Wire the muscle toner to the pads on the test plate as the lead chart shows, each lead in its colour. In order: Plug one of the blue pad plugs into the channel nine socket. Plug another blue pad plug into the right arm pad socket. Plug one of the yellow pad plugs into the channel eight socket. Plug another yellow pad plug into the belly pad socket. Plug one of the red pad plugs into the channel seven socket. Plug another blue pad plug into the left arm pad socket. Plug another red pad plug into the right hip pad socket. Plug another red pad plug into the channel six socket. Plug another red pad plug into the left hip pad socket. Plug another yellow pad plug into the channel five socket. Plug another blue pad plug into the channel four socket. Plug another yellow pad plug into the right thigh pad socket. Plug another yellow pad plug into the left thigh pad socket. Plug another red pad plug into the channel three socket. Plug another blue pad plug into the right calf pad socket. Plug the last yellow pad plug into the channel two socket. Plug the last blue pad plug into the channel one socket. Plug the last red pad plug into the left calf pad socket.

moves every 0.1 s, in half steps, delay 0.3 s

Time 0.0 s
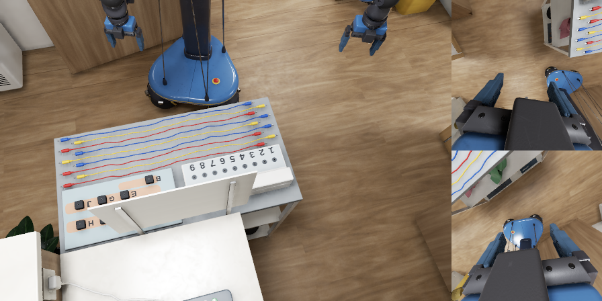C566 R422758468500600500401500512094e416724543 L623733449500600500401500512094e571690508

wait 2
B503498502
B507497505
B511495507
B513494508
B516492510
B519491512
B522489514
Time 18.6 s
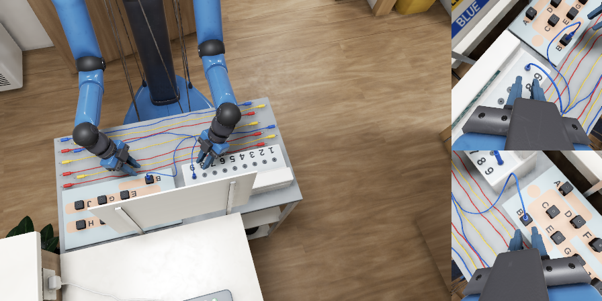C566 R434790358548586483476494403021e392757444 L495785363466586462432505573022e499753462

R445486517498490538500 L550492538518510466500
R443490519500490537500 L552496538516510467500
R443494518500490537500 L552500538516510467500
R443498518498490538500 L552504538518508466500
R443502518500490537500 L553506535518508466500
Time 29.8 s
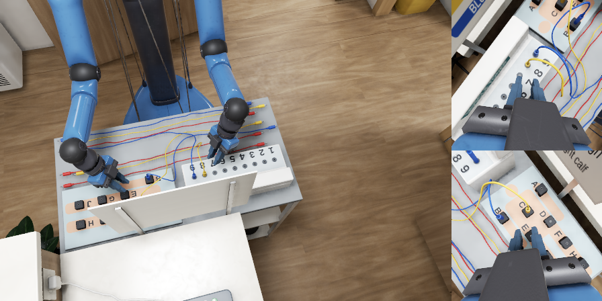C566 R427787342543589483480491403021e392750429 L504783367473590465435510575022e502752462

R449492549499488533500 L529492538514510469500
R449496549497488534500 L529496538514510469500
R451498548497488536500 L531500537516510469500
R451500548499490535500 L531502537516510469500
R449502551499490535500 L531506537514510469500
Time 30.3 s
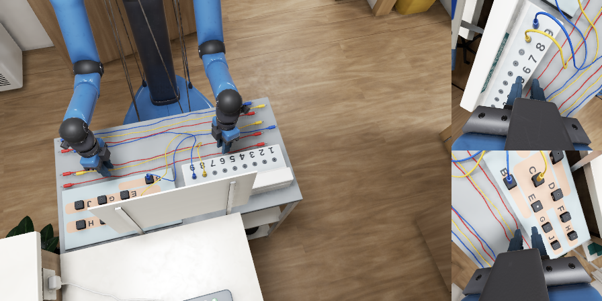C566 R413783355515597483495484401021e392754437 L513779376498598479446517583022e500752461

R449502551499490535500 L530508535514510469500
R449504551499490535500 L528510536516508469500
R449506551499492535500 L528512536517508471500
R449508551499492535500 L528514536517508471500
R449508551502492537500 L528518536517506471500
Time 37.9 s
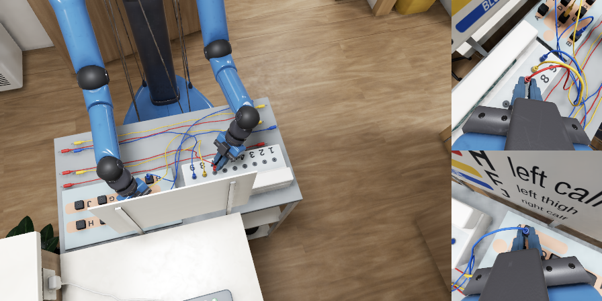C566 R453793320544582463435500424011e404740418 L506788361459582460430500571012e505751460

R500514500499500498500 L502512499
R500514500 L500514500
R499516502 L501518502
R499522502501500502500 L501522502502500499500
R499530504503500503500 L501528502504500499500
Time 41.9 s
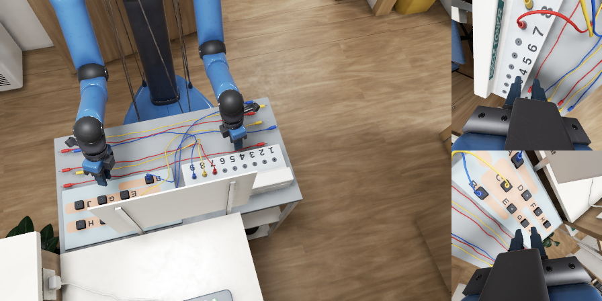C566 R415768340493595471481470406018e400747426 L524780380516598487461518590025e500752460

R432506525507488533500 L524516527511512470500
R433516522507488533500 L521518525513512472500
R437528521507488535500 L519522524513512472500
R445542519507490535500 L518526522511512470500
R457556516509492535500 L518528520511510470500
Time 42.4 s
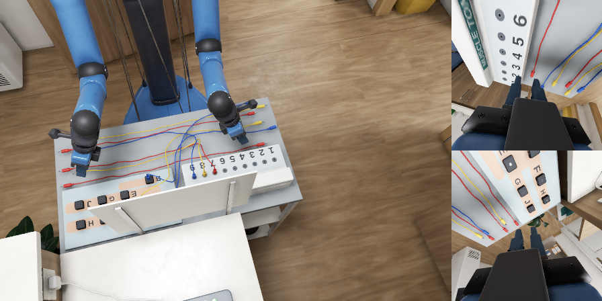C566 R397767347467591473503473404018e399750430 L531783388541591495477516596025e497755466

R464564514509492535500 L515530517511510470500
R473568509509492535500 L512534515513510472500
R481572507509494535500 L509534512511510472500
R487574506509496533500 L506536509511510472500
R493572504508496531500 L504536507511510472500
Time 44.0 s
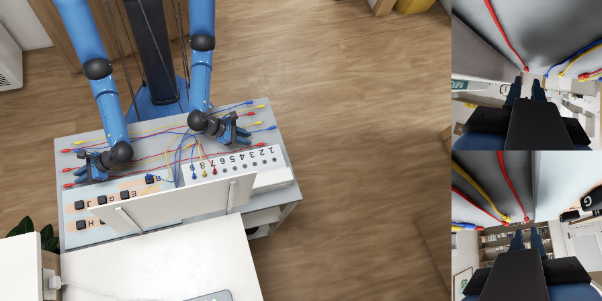C566 R381801352421557480525500403018e401753438 L537801396582557499501500600025e491759475

R470532498 L518510499
R469530492 L535520499
R472520489 L545528498500498500500
R476510488 L545530498
R478504489 L535524501
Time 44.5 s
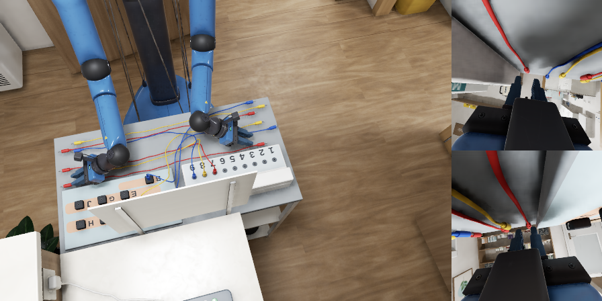C566 R376807351420557480525500403018e399753437 L540802395582557499501500600025e491758475

R479502493500500500481 L523518502498502501475
R486504495 L511510501
R493504498 L502506501500500500500
hold
R498502499
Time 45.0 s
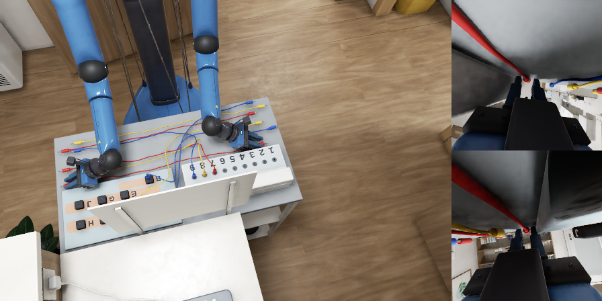C566 R370809349420557480525500403018e397752435 L550809395582557499501500600024e494758473

hold
R500502500
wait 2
R513488503500504492500 L491488496496496507500
R526476503500508484500 L480472495492492517500
R532466502500510475500 L476462496490488523500
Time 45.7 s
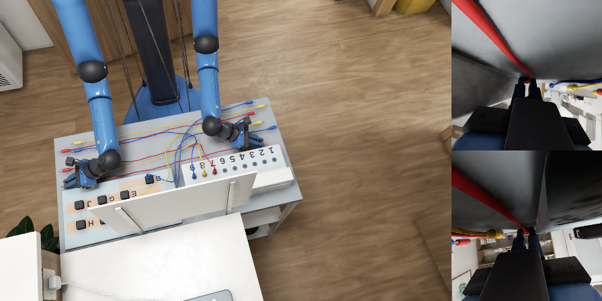C566 R369809349421557479525499403011e397752434 L550809395582557499500500600012e494758473

R534464503500512469500 L476460494486484526500
R535466501497512468500 L475460490485484529500
R537470498497512468500 L474462488485484529500
R538472496499512467500 L475464486487484528500
R540474493499512467500 L475466484487484528500
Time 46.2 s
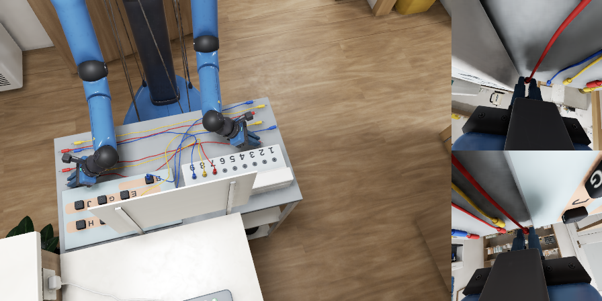C566 R376803349431571485517495402011e397753435 L545802394572570501491508599012e494758473

R540476493499512467500 L474468480486484531500
R538476494499512467500 L475470478486486531500
R540480493497512468500 L475474478487486528500
R539482492497510468500 L475476476487486528500
R539484490499510467500 L476478471486486531500
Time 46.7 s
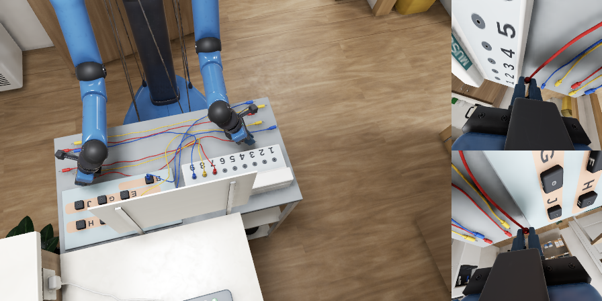C566 R387795348455589490503490401011e396751432 L538792390549587499473517595012e497756468

R539484490499510465500 L476480471486486531500
R541484491497508466500 L476482471486486531500
R539486492497508466500 L475484469486488531500
R539486492499508467500 L476486471486490531500
R539486490499508465500 L476484471486488533500
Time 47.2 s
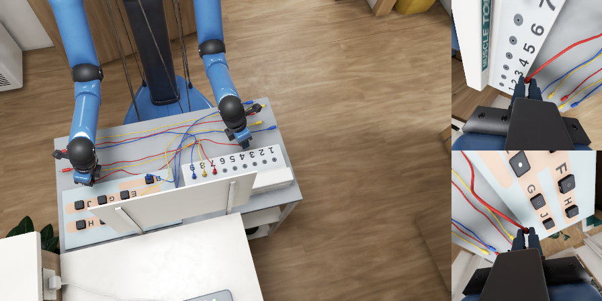C566 R397791346480598492491490401011e395749428 L531786383526596492457519588012e500753462

R539488490497506466500 L477484469486488533500
R541490491497506466500 L477486469486490531500
R542492493497506466500 L475490469486492531500
R540496493497504466500 L473492470486492533500
R539504492497504466500 L473498470486492533500
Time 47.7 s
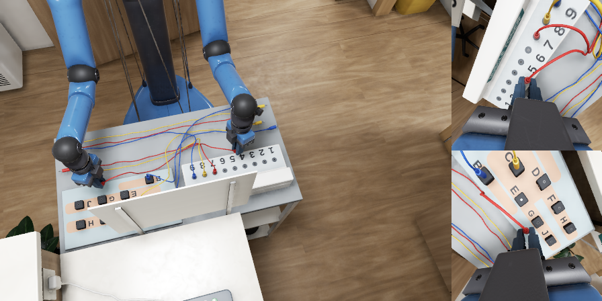C566 R409787343515598490480493402011e392748426 L524782374495598479440514579012e505750458

R537510492497504466500 L476508471486494533500
R528518495498502469500 L482518478487494528500
R517524495498502476500 L488524487488494524500
R510524497 L492526494492498515500
R504522501499500496500 L498522499
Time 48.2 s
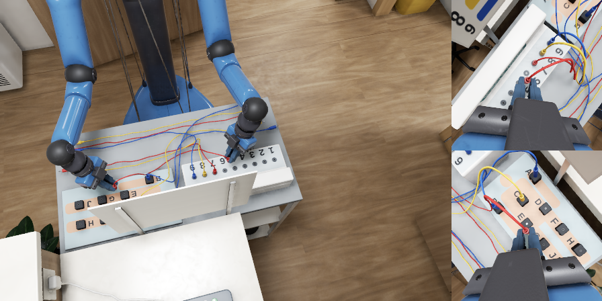C566 R420787341546588486474498403011e389749427 L517781365468588466432504573012e508749458

R502516501 L500516500
R501508502 L500510500
R500504500
hold
hold
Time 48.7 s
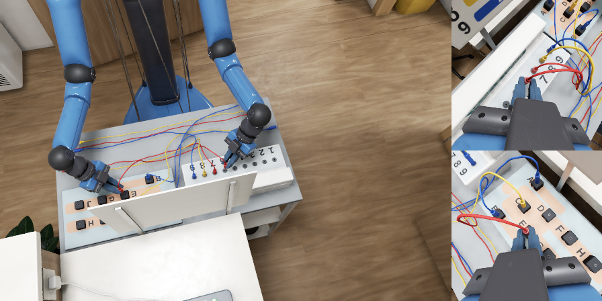C566 R423793340556582485473500404011e388750429 L515787363459582460430500571012e509750460

hold
hold
hold
hold
R500508500 L500504500495500505500
R500516500499500498500 L501508502490500511500
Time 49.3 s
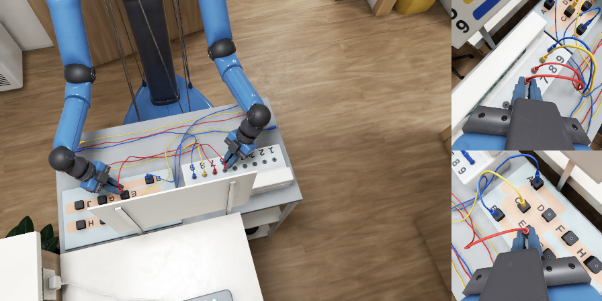C566 R423794340555582485473500404011e388750429 L515788363459582460430500571012e509750460

R501512502 L501510502
R501504502 L500510500
R500504500 L498510501
R500510500 L498512501
R500514500 L500514500
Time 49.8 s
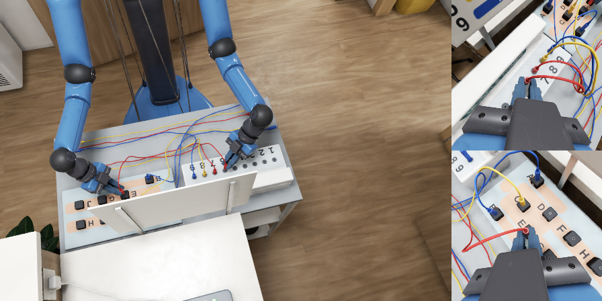C566 R423796340556581485473500404011e388750429 L515790363455578456430500571012e509751462

R500518500 L501518502
R501522502501500502500 L501522502
R499526504501500504500 L501528504504500499500
R499528504503500505500 L499528504506500498500
R499532504 L499532504508500498500
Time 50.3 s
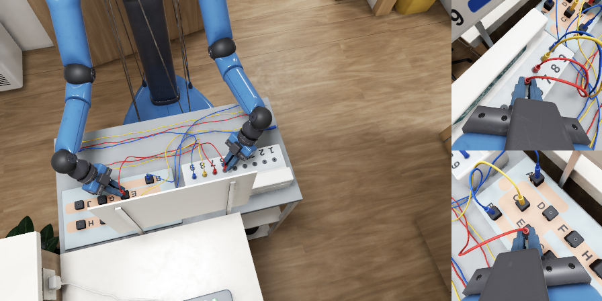C566 R423799340556581484473500404011e388750429 L515793363455578456430500572012e509751462

R499528504 L499530504
R499522504505500505500
hold
hold
R499512504503500503500 L499512502504500499500
R499504502500500500510 L498504501500500500510
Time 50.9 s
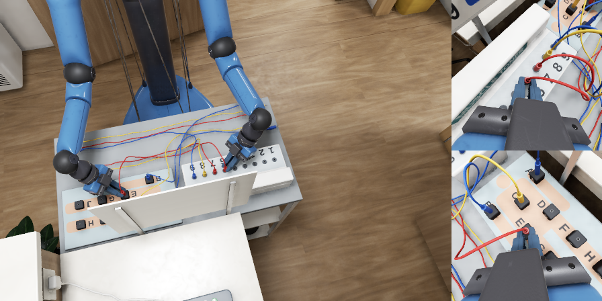C566 R423801340556581484473499404011e388749428 L515795363455578456430500571012e509751461

R499502502 L500502500
hold
hold
hold
hold
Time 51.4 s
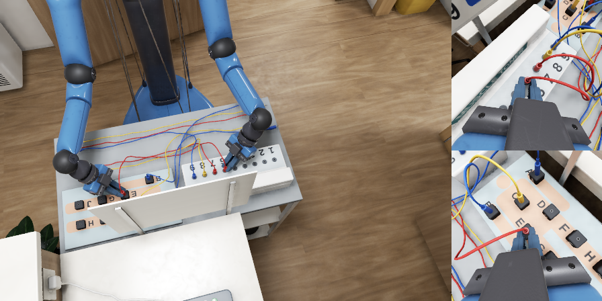C566 R423801340556581483473499404013e388750429 L515795363455577455430500571012e509752462

R498496501 L503494503
R483474505498500501500 L515474517498498499500
R468454511497502503500 L527454530495496495500
R463450516497498513500 L531448537500500485500
R462456519498492523500 L527454540508506475500
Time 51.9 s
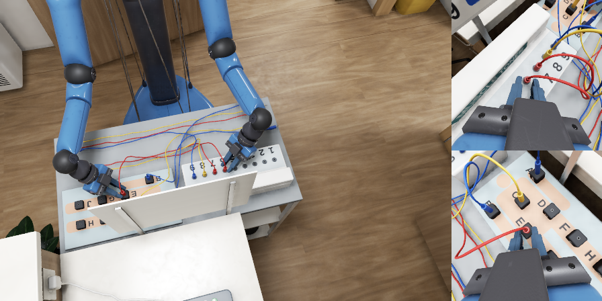C566 R422801340556581484473499404021e388750429 L516795364455578456430500571022e509751462

R464462520498488530500 L527466545513510470500
R464468522499488533500 L525476547514510467500
R462474527499488535500 L524482550514510467500
R461480531499488533500 L520486553514512467500
R462486535499488533500 L517490555514512467500
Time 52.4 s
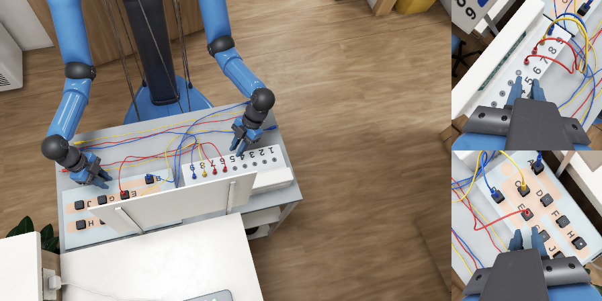C566 R412788345541590484479492403021e387752433 L524783375470587460434511574022e508754467

R462490537499490533500 L516494558514510467500
R463492539501490533500 L515500556516510469500
R463496539501488535500 L515502554516510469500
R465498538499488535500 L515504554516510467500
R465500540499490533500 L513506555516510467500
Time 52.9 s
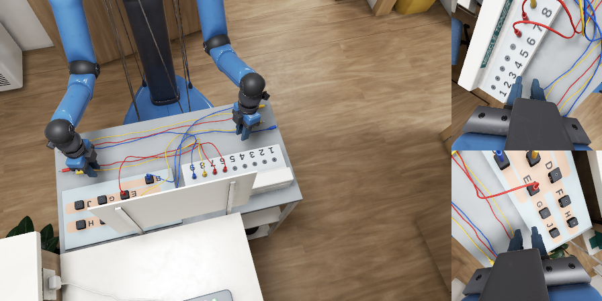C566 R402784353515598484492486401021e389754437 L529780388493596472445520581022e504756472

R463502541501490533500 L513506557516510469500
R463504541501490535500 L513508557518508468500
R465506538501492535500 L513510555518508468500
R465508540501492533500 L513512555519508470500
R465510540501492533500 L513514557519506470500
